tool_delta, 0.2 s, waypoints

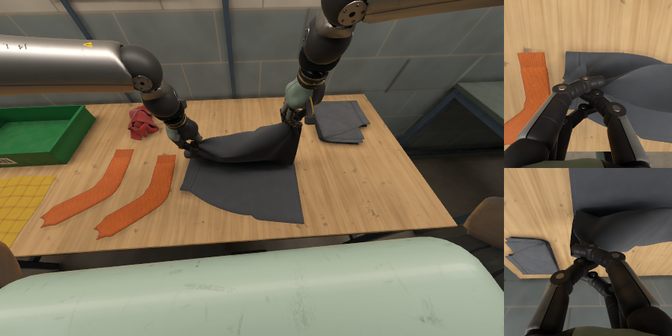R 128 344 402, 0 97 26, -100 3 -8, 0, tips 0 8 140, 23 -13 139, 0 20 152, -23 -14 139. L -211 462 402, -1 96 26, 100 2 0, 0, tips 0 -6 142, 23 14 139, 0 -19 152, -23 14 138. Base. Head -5 57. Camera 621, 0 84 54, 100 0 0

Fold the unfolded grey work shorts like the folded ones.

R499500500t500517486i500500500m500464485r500500500 L501500500t500481484i500500500m500537484r500500500 B479502500 E501500
